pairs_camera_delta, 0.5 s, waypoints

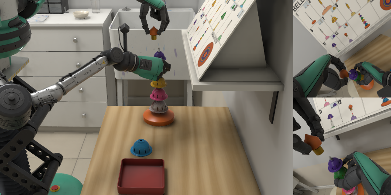R 43 -102 1182, 26 13 96, 95 12 -27, 31, tips 17 14 125, 16 77 126, 6 45 64, -10 43 56, -22 41 52. L 25 -228 1129, 2 89 45, -100 -1 6, 23, tips 15 -26 124, 24 -64 126, 7 -65 125, -10 -43 55, -22 -41 51. Base. Camera 653, -1 -89 -45

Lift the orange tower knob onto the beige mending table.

R: position x=-13 y=+10 z=-51 rotation rx=-4.4 ry=-2.3 rz=+0.0 grip=+2 thumb thumb_x=-2 thumb_y=-1 thumb_z=+0 index index_x=-2 index_y=+3 index_z=+0 middle middle_x=+0 middle_y=-1 middle_z=+10 ring ring_x=+0 ring_y=-2 ring_z=+8 little little_x=+1 little_y=-2 little_z=+7 | L: position x=-74 y=+54 z=+60 rotation rx=+0.2 ry=-0.2 rz=+0.1 grip=-16 thumb thumb_x=+1 thumb_y=-11 thumb_z=-3 index index_x=-1 index_y=+5 index_z=-1 middle middle_x=-1 middle_y=+5 middle_z=-2 ring ring_x=+0 ring_y=+1 ring_z=+0 little little_x=+1 little_y=+0 little_z=+0 | base forward=+0 left=+0 turn_left=+0.0
